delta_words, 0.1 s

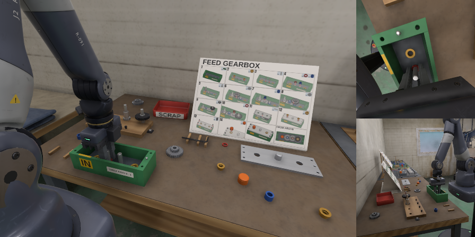R -198 365 412, 0 100 0, 27 0 96, 19. Base. Camera 394, 1 48 88, 100 -2 0

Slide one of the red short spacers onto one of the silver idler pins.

R right 1 down 1 tipaway 0 open 11 B500500500
